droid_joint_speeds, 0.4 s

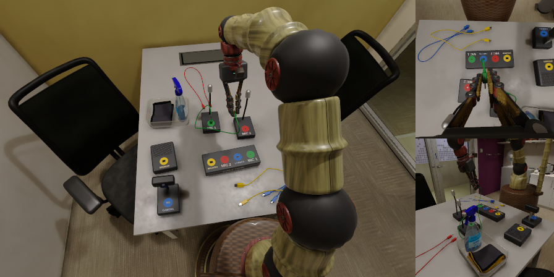R joints -13 24 16 77 -2 87 -2, 560 119 251, -41 -13 -90, -28 96 -1, 12. Torso joints 130. Base. Head 3 58. Camera 47 197 856, 52 3 -85, 5 -100 0

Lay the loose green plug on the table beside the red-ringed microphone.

[0.39, 0.04, 0.04, 0.00, 0.31, -0.11, 0.65, 1.00, 0.000, 0.000, 0.000, 0.000, 0.00, 0.00]
